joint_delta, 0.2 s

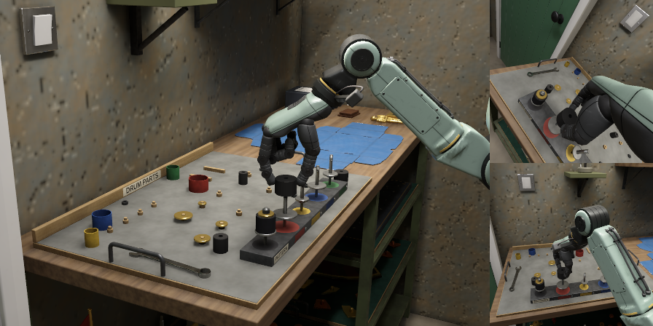R joints -34 -5 136 -2 -95 3, 413 240 134, 0 0 -100, 86 51 0, 21, tips 20 29 148, 20 84 150, 8 53 76, -13 51 67. Torso joints 711. Base. Camera -164 1154 514, 57 -76 -31, -80 -60 1

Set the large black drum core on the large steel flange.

R500486484500530501485t500508498i501491498m500500500r500500500 B500500500
